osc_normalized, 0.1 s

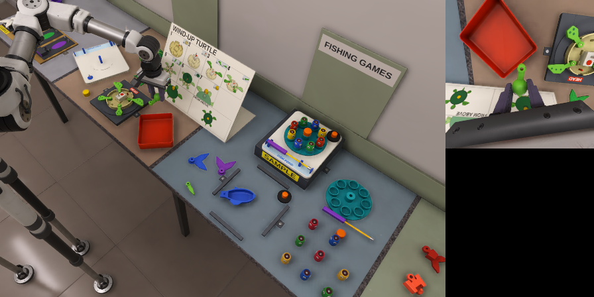R 700 -14 111, 0 1 -100, -41 91 0, 29. Base. Camera 248 -848 1036, 41 42 -81, 73 -68 1

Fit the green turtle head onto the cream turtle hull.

[0.000, 0.000, 0.000, 0.000, 0.000, 0.000, 0.63, -0.009, 0.095, 0.000]
